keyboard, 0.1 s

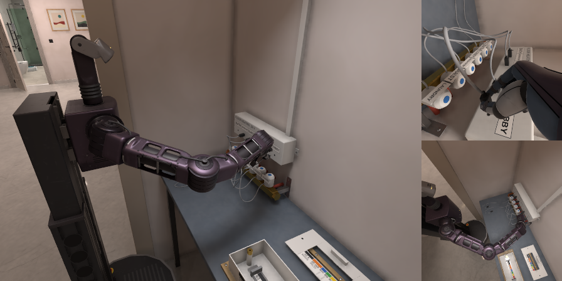R 221 512 891, 59 74 32, -47 -1 88, 3, tips 13 28 104, 13 49 106, 5 38 53, -8 35 48, -18 34 44. Base. Camera 746, -1 44 90, 100 2 0

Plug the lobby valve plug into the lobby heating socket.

> d1 w1 x3
